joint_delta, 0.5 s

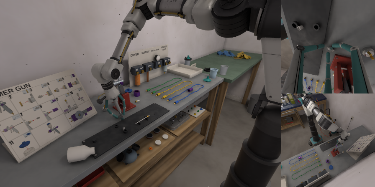R joints 41 104 -88 108 93 -55 114, 158 -632 20, -22 9 -97, -38 -92 0, 31, tips 0 -22 200, 20 12 200, -19 11 200. Torso joints 502. Base. Camera 598 -70 530, -65 -60 -46, -67 74 -2

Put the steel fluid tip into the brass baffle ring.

R499499499499499501501476t500499500i488493499m512493499
